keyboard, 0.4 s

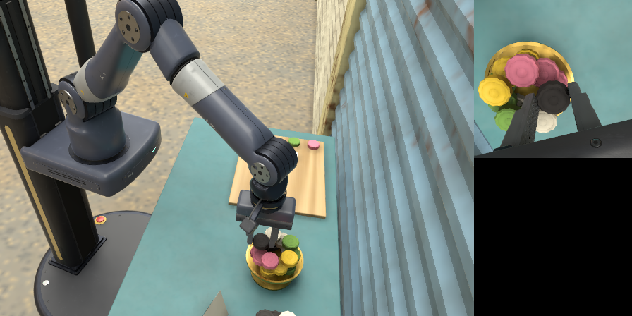R 88 682 524, 1 100 1, -99 0 17, 37. Base. Camera 792, 3 65 75, 100 -5 0

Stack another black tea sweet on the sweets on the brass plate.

> a1 f11 z15
